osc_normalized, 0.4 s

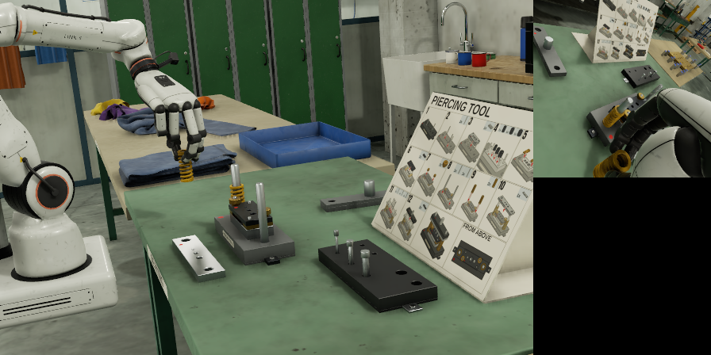R 379 17 160, 0 0 -100, 46 -89 0, 22, tips 22 44 176, 33 88 178, 8 87 178, -14 59 80, -31 59 73. Base. Camera 129 -1501 469, 27 93 -24, 95 -30 -9

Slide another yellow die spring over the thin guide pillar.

[0.244, -0.438, 0.274, 0.000, 0.001, 0.095, 0.90, 0.000, 0.000, 0.000, 0.000, 0.000, 0.000, 0.000, 0.000, 0.000, 0.003, 0.010, -0.007, 0.000, 0.000, 0.000, 0.000, 0.000, 0.000]
